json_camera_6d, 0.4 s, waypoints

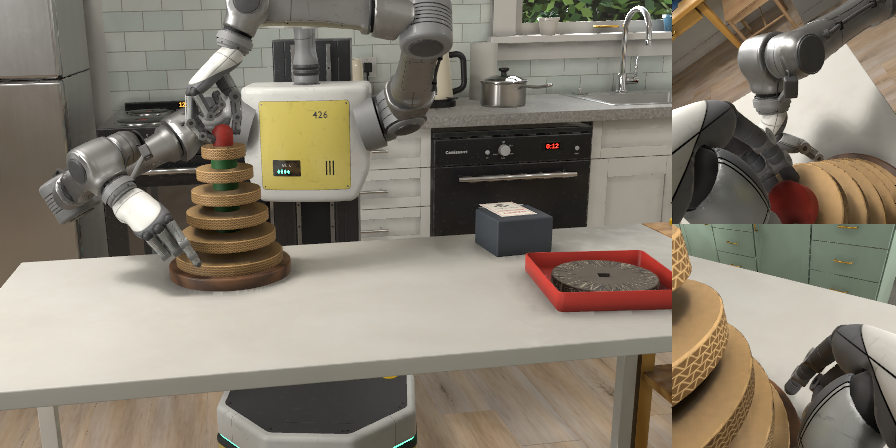R -270 52 1399, 52 71 48, 46 24 -86, 52, tips 11 4 134, 16 97 135, 7 47 80, -11 43 71. L -209 -170 1408, 24 92 30, 91 -32 25, 31, tips 14 -26 134, 26 -73 135, 6 -73 135, -11 -47 60. Base. Camera 1240, -2 -97 -25
{"right": {"position": [-0.270, 0.052, 1.399], "rotation": [0.723, -0.661, 0.202, 0.459, 0.241, -0.855], "gripper": 0.052, "thumb": [0.011, 0.004, 0.134], "index": [0.016, 0.097, 0.135], "middle": [0.007, 0.047, 0.080], "ring": [-0.011, 0.043, 0.071]}, "left": {"position": [-0.209, -0.170, 1.408], "rotation": [-0.332, -0.216, 0.918, 0.912, -0.323, 0.254], "gripper": 0.031, "thumb": [0.014, -0.026, 0.134], "index": [0.026, -0.073, 0.135], "middle": [0.006, -0.073, 0.135], "ring": [-0.011, -0.047, 0.060]}, "base": [0.000, 0.000, 0.000]}

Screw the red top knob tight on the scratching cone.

{"right": {"position": [-0.270, 0.055, 1.400], "rotation": [0.726, -0.658, 0.200, 0.449, 0.232, -0.863], "gripper": 0.051, "thumb": [0.011, 0.005, 0.134], "index": [0.016, 0.097, 0.135], "middle": [0.007, 0.047, 0.079], "ring": [-0.011, 0.043, 0.071]}, "left": {"position": [-0.208, -0.170, 1.409], "rotation": [0.558, -0.212, 0.802, 0.805, -0.097, -0.585], "gripper": 0.016, "thumb": [0.015, -0.043, 0.130], "index": [0.025, -0.065, 0.133], "middle": [0.006, -0.067, 0.133], "ring": [-0.011, -0.046, 0.060]}, "base": [0.000, 0.000, 0.000]}
